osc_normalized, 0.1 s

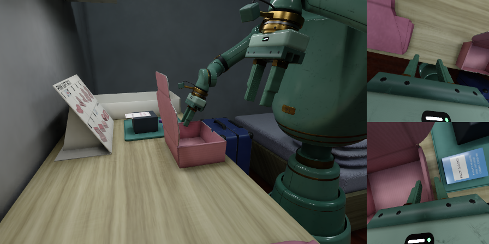R 439 -261 76, 48 1 -88, 0 -100 -1, 32. L 418 216 270, 25 0 -97, 1 -100 0, 44. Base. Camera 672 586 355, -25 -92 -30, -97 26 -1

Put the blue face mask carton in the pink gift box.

[-0.012, 0.005, 0.120, 0.003, 0.038, -0.002, 0.42, 0.000, 0.000, 0.000, 0.000, 0.000, 0.000, 0.20, 0.000, 0.000, 0.000]
